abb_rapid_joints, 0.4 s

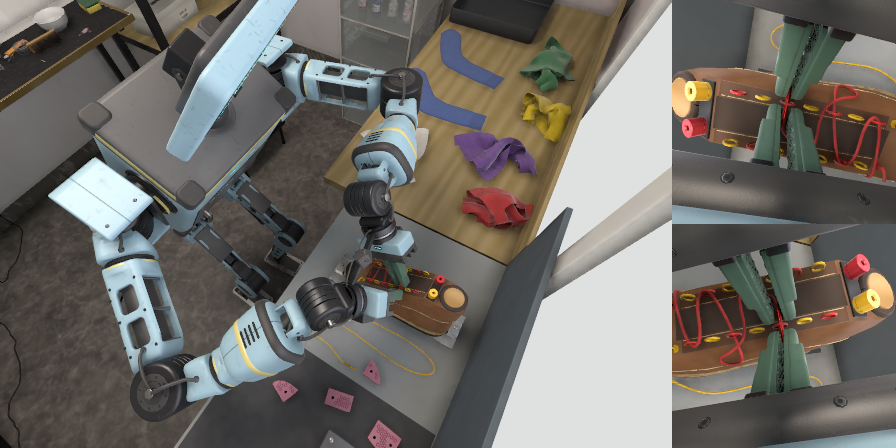R joints 104 37 -66 104 70 -56 -40, 609 -53 151, 45 62 -64, 81 2 59, 3. L joints 127 18 -89 99 60 -72 -9, 605 -18 156, 57 -23 -79, -81 -1 -59, 8. Torso joints 307. Base. Camera 652 -301 876, -29 40 -87, 84 54 -4
T_ROB_R: MoveAbsJ [104.2,37.1,-65.7,104.3,70.2,-56.0,-40.3], vmax, fine, tool0;
T_ROB_R: g_MoveTo 2.9;
T_ROB_L: MoveAbsJ [126.9,18.2,-89.2,98.6,60.0,-72.4,-8.6], vmax, fine, tool0;
T_ROB_L: g_MoveTo 8.2;
Set_torso [307.3];
Set_base [0.0,0.0,0.0];

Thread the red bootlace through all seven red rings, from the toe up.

T_ROB_R: MoveAbsJ [104.0,37.7,-65.5,104.4,70.5,-55.8,-40.9], vmax, fine, tool0;
T_ROB_R: g_MoveTo 0.0;
T_ROB_L: MoveAbsJ [126.9,18.2,-89.2,98.6,60.1,-72.4,-8.6], vmax, fine, tool0;
T_ROB_L: g_MoveTo 16.9;
